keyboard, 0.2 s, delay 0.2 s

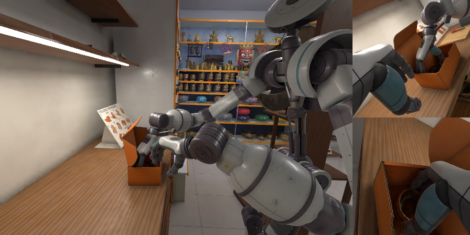R -135 434 761, 1 100 1, -58 1 -81, 76, tips 21 11 153, 30 108 154, 5 108 154. L -36 307 564, -30 91 30, 64 42 -64, 50, tips 21 -23 153, 30 -93 155, 6 -93 154. Base. Camera 1316, 1 22 98, 100 -3 0

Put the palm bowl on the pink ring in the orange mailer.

R> d3 r35 w3 z16 thumb 1 -6 0 index 0 4 0 middle 0 3 0 L> x1
